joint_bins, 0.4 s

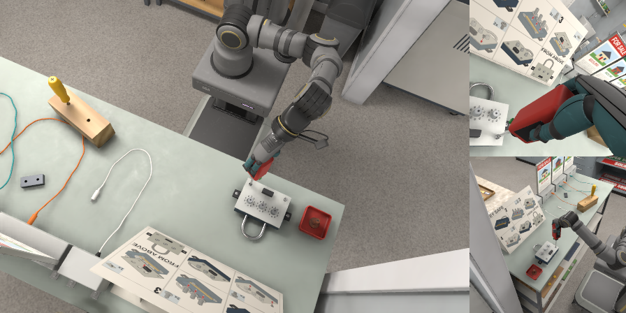R joints -93 83 -118 93 64 84 25, 446 227 212, 1 0 -100, 84 -54 1, 36, tips 9 16 107, 18 64 107, 3 65 107. Torso joints 528. Base. Camera 779 216 990, -39 -7 -92, -39 92 9

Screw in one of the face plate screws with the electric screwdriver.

127 128 128 129 128 128 128 69 128 128 128 128 128 128 128 128 128 128 128 128 128
